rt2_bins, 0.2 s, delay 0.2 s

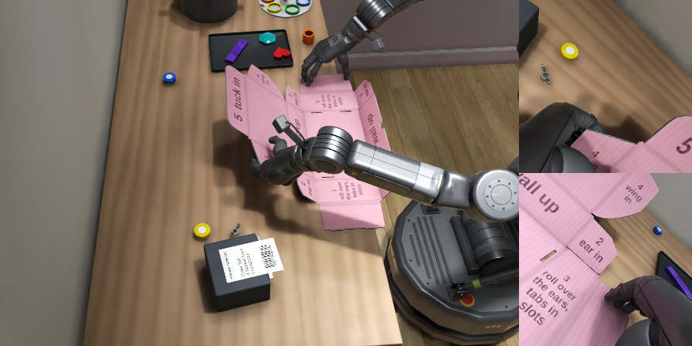R 514 -232 815, 2 1 -100, 99 12 2, 96, tips 15 -9 124, 21 102 125, 4 102 124, -13 103 122, -28 101 104. L 711 113 926, 16 -89 -43, -65 -42 63, 32, tips 15 -23 125, 21 -70 126, 4 -70 125, -13 -71 122, -28 -73 109. Base. Camera 783 905 1836, -5 -62 -78, -100 7 0

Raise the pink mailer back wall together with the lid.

0 128 128 128 128 128 128 1 128 129 129 128 128 128 128 128 128 128 128 128 128 128 128 121 129 134 124 120 104 170 128 128 128 128 128 128 128 128 128 128 128 128 128 128 128 128 128 128
